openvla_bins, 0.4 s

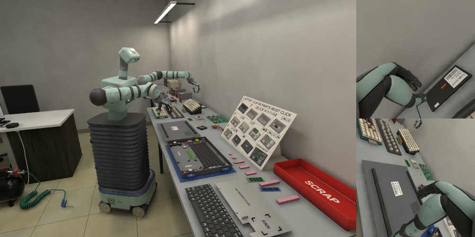R -90 -27 1248, 3 95 32, 71 -25 66, 81, tips 13 -9 104, 16 88 105, 4 87 106. L 187 -274 1989, 3 94 33, -96 12 -25, 16, tips 13 -25 105, 17 -53 106, 4 -54 105. Base. Camera 534, -3 -95 -32

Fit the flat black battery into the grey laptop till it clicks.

128 128 128 128 128 128 184 128 141 129 128 115 129 128 117 128 136 145 131 128 128 128 50 128 128 128 128 128 128 128 128 128 128 128 128
